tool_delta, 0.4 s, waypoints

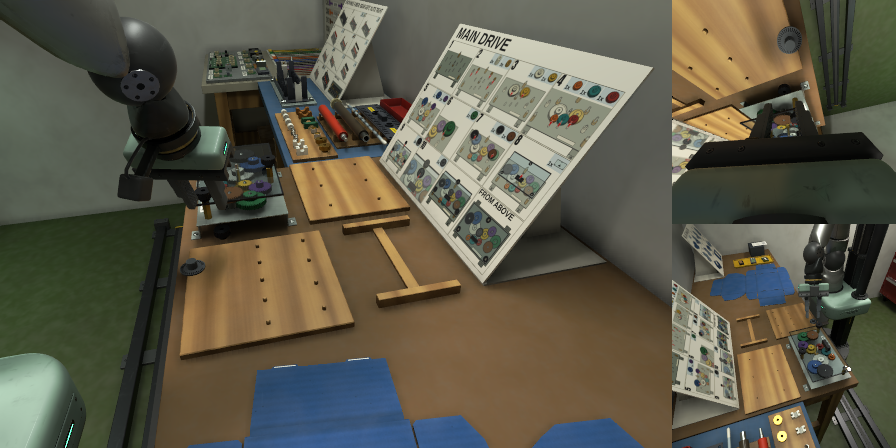R -185 273 511, 2 89 45, -100 -1 7, 32. Base. Camera 362, -1 53 85, 100 2 0

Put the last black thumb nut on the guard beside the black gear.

R545481523480463471500 B500500500
